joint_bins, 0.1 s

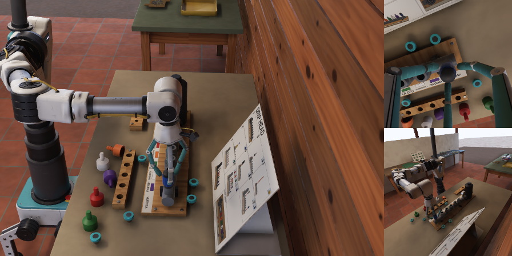R joints 121 66 -117 71 -80 90 -37, 581 -494 135, 0 0 -100, -77 -64 0, 43, tips 0 -28 199, 24 14 199, -25 14 199. Torso joints 270. Base. Camera 652 -1530 1024, 0 83 -56, 100 2 2

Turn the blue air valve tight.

126 129 132 128 126 129 84 63 128 128 128 128 128 128 128 128 128 128 128 128 128
